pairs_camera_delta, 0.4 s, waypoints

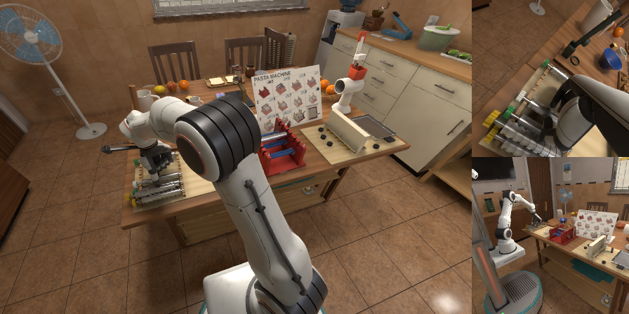R -326 92 810, 11 89 44, -30 -39 87, 14, tips 25 42 154, 25 92 156, 9 62 105, -14 57 94, -30 55 84. Base. Head -18 46. Camera 675, 0 -70 -72

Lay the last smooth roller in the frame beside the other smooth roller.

position x=+1 y=+9 z=+5 rotation rx=+0.1 ry=-0.1 rz=+0.1 grip=-1 thumb thumb_x=+0 thumb_y=+0 thumb_z=+0 index index_x=+0 index_y=+0 index_z=+0 middle middle_x=+0 middle_y=+0 middle_z=+0 ring ring_x=+0 ring_y=+0 ring_z=+0 little little_x=+0 little_y=+0 little_z=+0 | base forward=+0 left=+0 turn_left=+0.0 | head pan=+0.1 tilt=+0.0
